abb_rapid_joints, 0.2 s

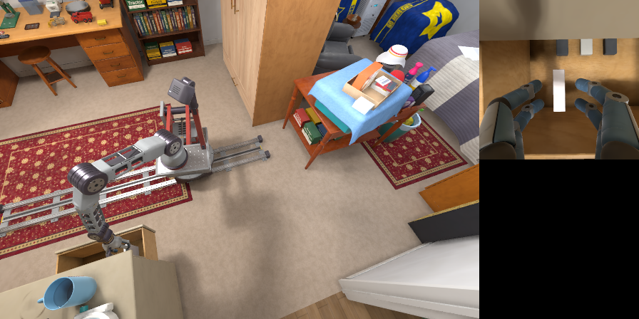R joints 43 58 100 58 18 -18, 810 -369 555, 33 5 -94, 18 -98 1, 51, tips 18 -34 146, 18 33 146, -18 34 147, -18 -34 147. Torso joints 253. Base. Camera 1029 290 1905, -48 10 -87, 16 99 2
MoveAbsJ [43.1,57.9,99.9,57.8,18.2,-18.0], vmax, fine, tool0;
g_MoveTo 51.2;
Set_thumb [18.0,-33.9,146.1];
Set_index [18.4,33.3,146.2];
Set_middle [-18.4,33.9,146.7];
Set_ring [-18.4,-34.2,146.7];
Set_torso [252.6];
Set_base [0.0,0.0,0.0];

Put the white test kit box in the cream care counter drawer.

MoveAbsJ [43.8,51.3,103.3,49.8,20.5,-10.3], vmax, fine, tool0;
g_MoveTo 52.0;
Set_thumb [18.0,-34.1,146.1];
Set_index [18.4,33.6,146.2];
Set_middle [-18.4,33.8,146.8];
Set_ring [-18.4,-34.1,146.8];
Set_base [0.0,0.2,0.0];
